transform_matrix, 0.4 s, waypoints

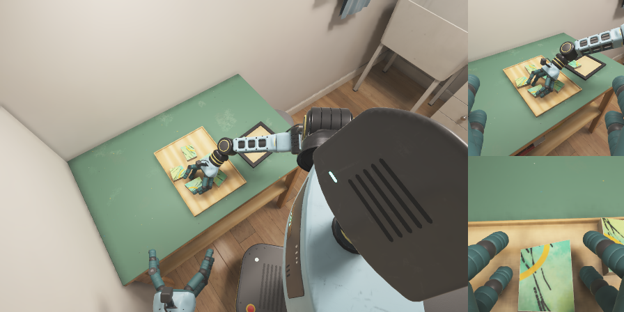R 458 -278 39, 58 55 -60, 69 -73 0, 64, tips 19 -40 131, 19 40 131, -19 41 131, -19 -41 131. L 353 53 388, 16 -92 -34, -98 -17 0, 112, tips 19 66 131, 19 -66 131, -19 -66 131, -19 66 131. Base. Camera 212 131 1047, 9 -49 -87, -99 -17 -1
right matrix: 0.439 0.686 0.580 0.458 0.414 -0.727 0.547 -0.278 0.798 0.000 -0.603 0.039; gripper: 0.064; thumb: 0.019 -0.040 0.131; index: 0.019 0.040 0.131; middle: -0.019 0.041 0.131; ring: -0.019 -0.041 0.131
left matrix: 0.057 -0.985 0.165 0.353 -0.338 -0.174 -0.925 0.053 0.940 -0.003 -0.342 0.388; gripper: 0.112; thumb: 0.019 0.066 0.131; index: 0.019 -0.066 0.131; middle: -0.019 -0.066 0.131; ring: -0.019 0.066 0.131
base: 0.000 0.000 0.000

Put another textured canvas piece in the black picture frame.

right matrix: 0.440 0.686 0.580 0.458 0.414 -0.728 0.547 -0.278 0.797 0.000 -0.604 0.039; gripper: 0.054; thumb: 0.019 -0.035 0.131; index: 0.019 0.035 0.131; middle: -0.019 0.036 0.131; ring: -0.019 -0.037 0.131
left matrix: 0.057 -0.985 0.165 0.353 -0.337 -0.174 -0.925 0.053 0.940 -0.003 -0.342 0.388
